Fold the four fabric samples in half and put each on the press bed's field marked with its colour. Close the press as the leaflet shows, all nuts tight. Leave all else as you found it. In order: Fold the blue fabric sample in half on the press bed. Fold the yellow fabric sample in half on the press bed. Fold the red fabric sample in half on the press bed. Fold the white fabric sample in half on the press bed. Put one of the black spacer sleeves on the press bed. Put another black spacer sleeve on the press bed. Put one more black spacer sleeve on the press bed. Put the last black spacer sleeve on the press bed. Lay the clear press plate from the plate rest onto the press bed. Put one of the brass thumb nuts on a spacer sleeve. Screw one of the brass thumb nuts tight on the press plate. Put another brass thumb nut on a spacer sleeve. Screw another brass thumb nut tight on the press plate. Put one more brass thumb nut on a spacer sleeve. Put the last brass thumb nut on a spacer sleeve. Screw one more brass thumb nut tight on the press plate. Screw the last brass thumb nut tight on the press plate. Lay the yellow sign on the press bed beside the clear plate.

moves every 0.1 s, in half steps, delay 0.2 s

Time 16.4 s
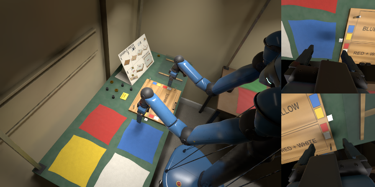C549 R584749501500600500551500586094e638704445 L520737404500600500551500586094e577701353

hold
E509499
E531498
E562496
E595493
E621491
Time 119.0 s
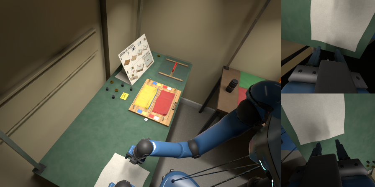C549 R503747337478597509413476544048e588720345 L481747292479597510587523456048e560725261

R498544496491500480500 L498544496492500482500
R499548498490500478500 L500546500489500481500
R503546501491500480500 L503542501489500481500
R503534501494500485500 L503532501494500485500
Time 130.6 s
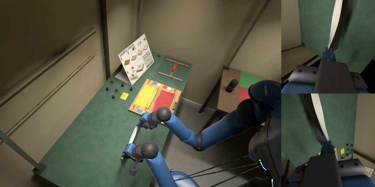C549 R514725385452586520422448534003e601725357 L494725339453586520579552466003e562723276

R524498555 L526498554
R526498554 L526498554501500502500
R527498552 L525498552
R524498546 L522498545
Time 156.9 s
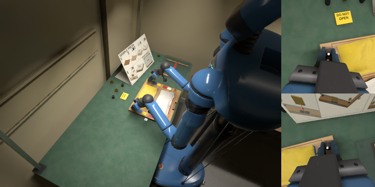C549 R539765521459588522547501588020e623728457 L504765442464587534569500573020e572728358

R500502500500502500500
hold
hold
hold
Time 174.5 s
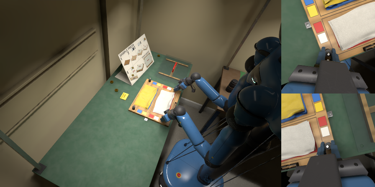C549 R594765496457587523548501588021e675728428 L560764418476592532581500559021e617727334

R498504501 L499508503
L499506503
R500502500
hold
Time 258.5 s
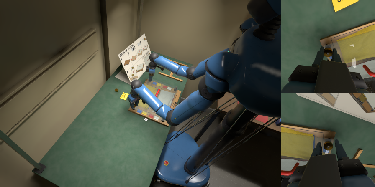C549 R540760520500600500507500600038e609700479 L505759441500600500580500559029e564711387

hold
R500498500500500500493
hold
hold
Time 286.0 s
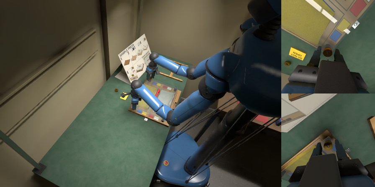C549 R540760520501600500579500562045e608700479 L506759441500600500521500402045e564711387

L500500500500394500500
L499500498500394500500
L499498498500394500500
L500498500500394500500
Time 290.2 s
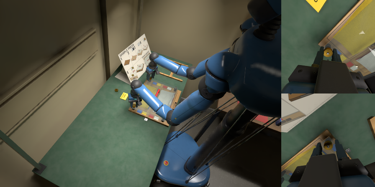C549 R540760520501600500579500562045e608700479 L505760441500600500600500502029e564711388

L500498500500578500500
L500500500500578500500
L500500500500578500500
L500498500500578500500
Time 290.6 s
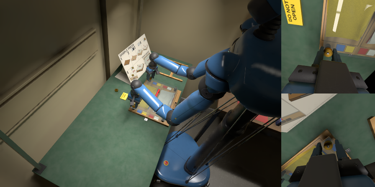C549 R540760520501600500579500562045e608700479 L505760441500600500580500439029e564711388

L500498500500578500500
L500498500500578500500
L500498500500576500500
L500498500500576500500
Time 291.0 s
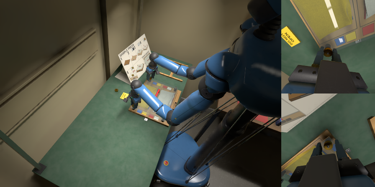C549 R540760520501600500579500562045e608700479 L505760441500600500538500408029e564711387

L500498500500578500500
L500498500500570500500
L500498500500540500500
L500498500500514500500
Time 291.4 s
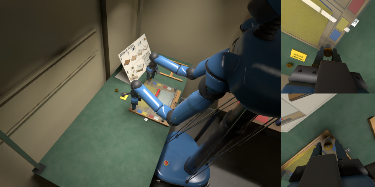C549 R540760520501600500579500562045e608700479 L505760441500600500482500402029e564711387

hold
hold
L500500500500500500516
hold
hold
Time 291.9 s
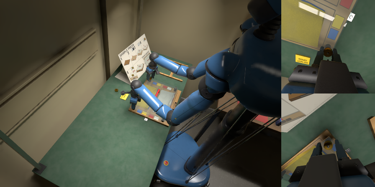C549 R540760520501600500579500562045e608700479 L505760441500600500476500403029e564711387

hold
hold
hold
L502498499500490500500
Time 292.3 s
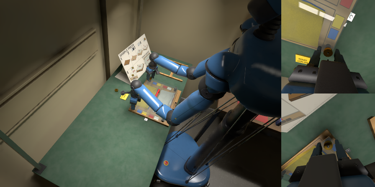C549 R540760520501600500579500562045e608700479 L505760441500600500476500403045e564711387

L502498499500450500500
L502500499500412500500
L500500500500396500500
L500500500500394500500
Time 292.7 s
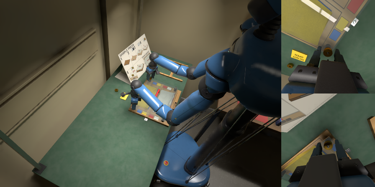C549 R540760520501600500579500562045e608700479 L505760441500600500522500402045e564711387

L500500500500394500500
L500500500500394500500
L500498500500394500500
L500498500500394500500
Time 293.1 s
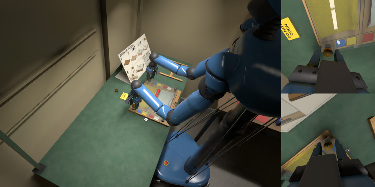C549 R540760520501600500579500562045e608700479 L505760441500600500581500441045e564711387

L500500500500394500500
L500500500500394500500
L501498502500396500500
L503498500500394500500
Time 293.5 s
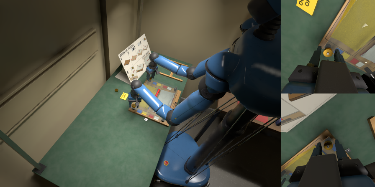C549 R540760520501600500579500562045e608700479 L505760441500600500598500518045e564711388

L502500499500394500500
L499500498500394500500
L499500498500396500500
L500500500501426502500
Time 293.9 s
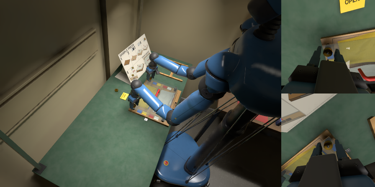C549 R540760520501600500579500562045e608700479 L505760441500600499554501584045e564711388

L500500500501470502500
hold
hold
hold
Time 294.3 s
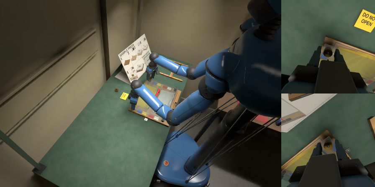C549 R540760520501600500579500562045e608700479 L505760441499600500524500597045e564711387

L500498500500500500493
hold
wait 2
L502500499500500500493
hold
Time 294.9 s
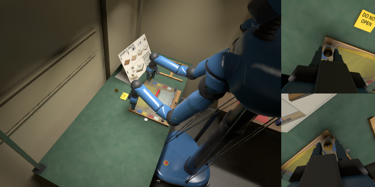C549 R540760520501600500579500562045e608700479 L505759441499600500524500597032e564711387

L500500500500500500493
hold
L500500500
hold
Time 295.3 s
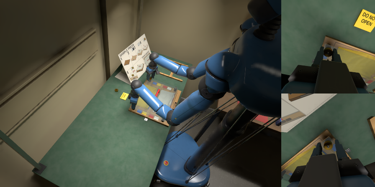C549 R540760520501600500579500562045e608700479 L505760441499600500524500597029e564711387

L500500500500500500493
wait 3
L500500500500510500500
L500500500500540500500
L500500500500566500500
L500500500500576500500
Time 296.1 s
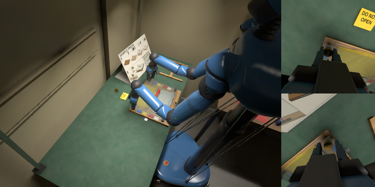C549 R540760520501600500579500562045e608700479 L505760441499600500537500593029e564711387

L500500500500578500500
L500500500499578498500
L500500500499576498500
L500500500500576500500
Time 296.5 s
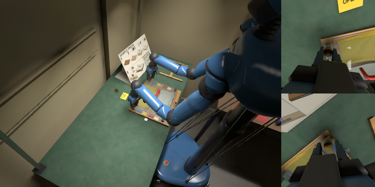C549 R540760520501600500579500562045e608700479 L505760441500600500586500550029e564711387

L500500500500578500500
L500500500500578500500
L500500500500578500500
L500500500500578500500
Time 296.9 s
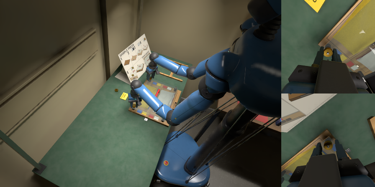C549 R540760520501600500579500562045e608700479 L505760441500600500600500493029e564711388

L500500500500578500500
L500500500500578500500
L500500500500576500500
L500500500500576500500
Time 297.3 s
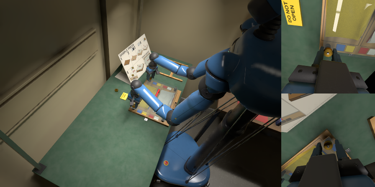C549 R540760520501600500579500562045e608700479 L505760441500600500583500444029e564711387

L500500500500578500500
L500500500500578500500
L500500500500578500500
L500500500500578500500
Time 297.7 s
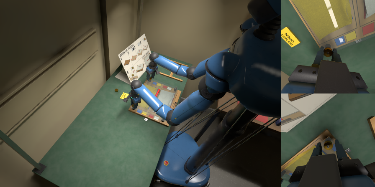C549 R540760520501600500579500562045e608700479 L505760441500600500537500407029e564711387

L500500500500578500500
L500500500500568500500
L500500500500538500500
hold
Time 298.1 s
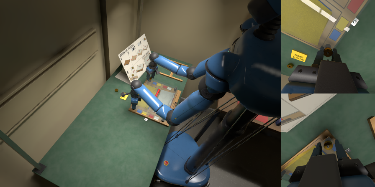C549 R540760520501600500579500562045e608700479 L505760441500600500481500402029e564711387

hold
L500500500500500500516
hold
hold
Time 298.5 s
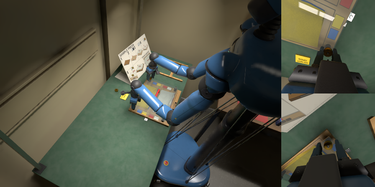C549 R540760520501600500579500562045e608700479 L505760441500600500476500403029e564711387

hold
hold
hold
L500498500500486500500
L500498500500446500500
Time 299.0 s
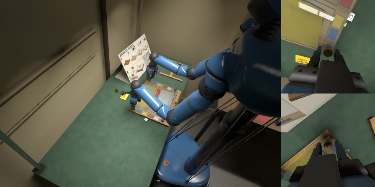C549 R540760520501600500579500562045e608700479 L505760441500600500476500403045e564711387

L502500499500410500500
L502500499500396500500
L500500500500394500500
L500500500500394500500
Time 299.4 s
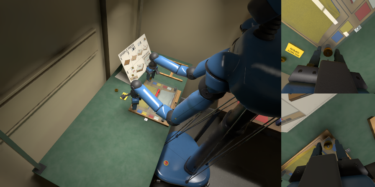C549 R540760520501600500579500562045e608700479 L505760441500600500543500410045e564711387

L501500502500394500500
L503498500500394500500
L500498500500394500500
L500500500500394500500
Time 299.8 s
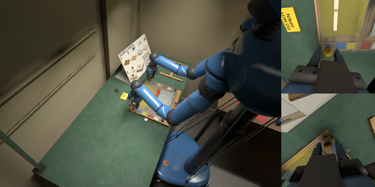C549 R540760520501600500579500562045e608700479 L505760441500600500595500469045e564711387

L500500500500394500500
L502500499500394500500
L500500497500394500500
L499498498500394500500
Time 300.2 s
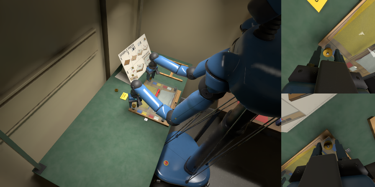C549 R540760520501600500579500562045e608700479 L505760441500600500592500539045e564711388

L500498500500394500500
L500500500500396500500
L500500500500430500500
L500500500501474502500
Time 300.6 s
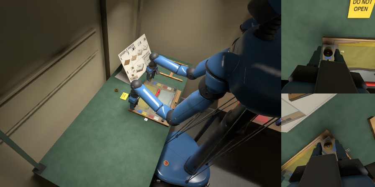C549 R540760520501600500579500562045e608700479 L505760441500600499535501594045e564711388

hold
hold
hold
L500498500500500500493
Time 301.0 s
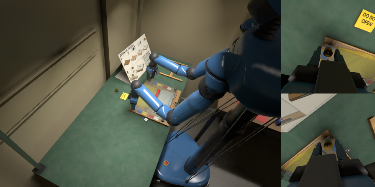C549 R540760520501600500579500562045e608700479 L505760441499600500524500597045e564711387

hold
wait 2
L502500499500500500493
hold
L500500500500500500493
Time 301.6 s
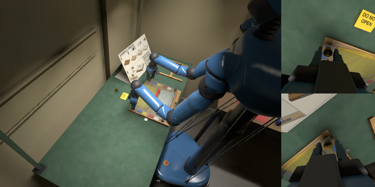C549 R540760520501600500579500562045e608700479 L505760441499600500524500597032e564711387

hold
L500500500
hold
L500500500500500500493
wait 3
L500500500500512500500
L500500500500544500500
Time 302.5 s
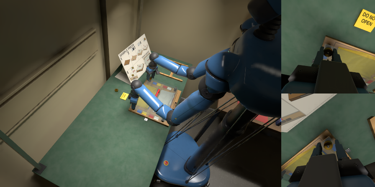C549 R540760520501600500579500562045e608700479 L505760441499600500524500597029e564711387

L500500500500568500500
L500500500500576500500
L500500500500578500500
L500500500499578498500
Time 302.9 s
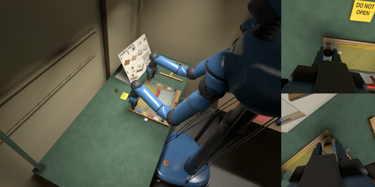C549 R540760520501600500579500562045e608700479 L505760441499600500557500582029e564711387

L500500500500578500500
L500500500500578500500
L500500500500576500500
L500500500500578500500
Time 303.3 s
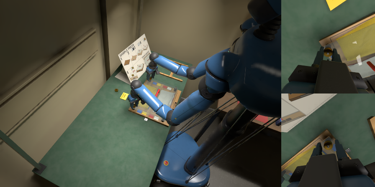C549 R540760520501600500579500562045e608700479 L505760441500600500594500535029e564711387

L500500500500578500500
L500500500500578500500
L500500500500578500500
L500500500500578500500
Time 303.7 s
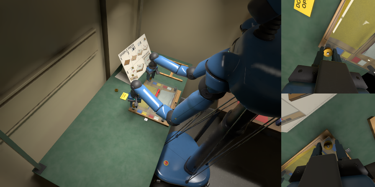C549 R540760520501600500579500562045e608700479 L505760441500600500597500476029e564711387

L500500500500576500500
L500500500500578500500
L500500500500578500500
L500500500500578500500
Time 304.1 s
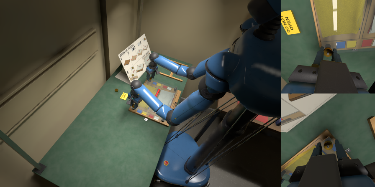C549 R540760520501600500579500562045e608700479 L505760441500600500567500426029e564711387

L500500500500578500500
L500500500500576500500
L500500500500576500500
L500500500500566500500
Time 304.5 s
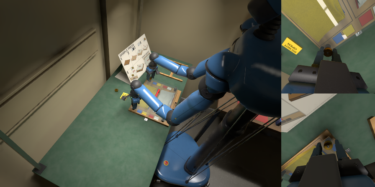C549 R540760520501600500579500562045e608700479 L505760441500600500513500401029e564711388

L500500500500536500500
hold
hold
L500500500500500500516
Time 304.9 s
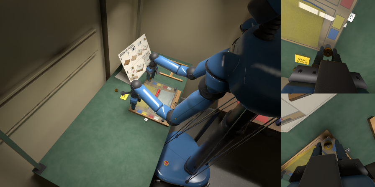C549 R540760520501600500579500562045e608700479 L505760441500600500476500403029e564711388

hold
hold
hold
hold
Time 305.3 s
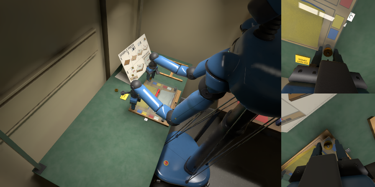C549 R540760520501600500579500562045e608700479 L505760441500600500476500403045e564711388

hold
L500498500500484500500
L502498499500442500500
L502500499500406500500
L500500500500394500500
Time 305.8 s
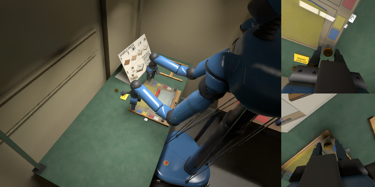C549 R540760520501600500579500562045e608700479 L505760441500600500496500400045e564711388

L500500500500394500500
L501500502500394500500
L501500502500394500500
L500498500500394500500
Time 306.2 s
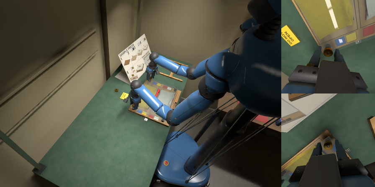C549 R540760520501600500579500562045e608700479 L505760441500600500570500428045e564711387

L502498499500394500500
L502500499500394500500
L502500499500394500500
L500500500500394500500
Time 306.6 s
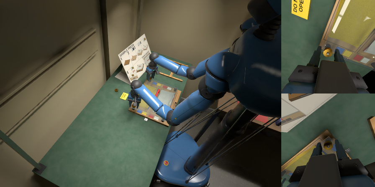C549 R540760520501600500579500562045e608700479 L505760441500600500600500502045e564711387

L500500500500394500500
L499500498500394500500
L499498498500394500500
L500498500500400500500
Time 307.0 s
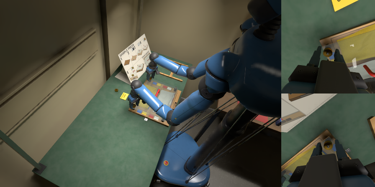C549 R540760520501600500579500562045e608700479 L505760441500600500567500574045e564711387

L502500499500436500500
L502500499501476502500
hold
hold
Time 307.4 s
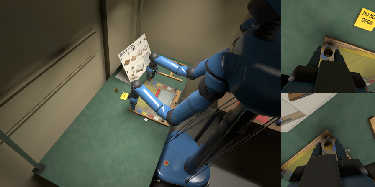C549 R540760520501600500579500562045e608700479 L505760441499600500524500597045e564711387

hold
L500500500500500500493
hold
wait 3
L500500500500500500493
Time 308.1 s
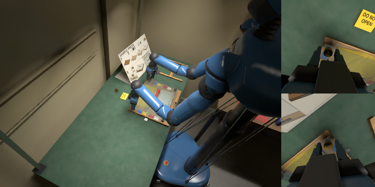C549 R540760520501600500579500562045e608700479 L505760441499600500524500597039e565711387

hold
L500498500500500500493
hold
L500498500
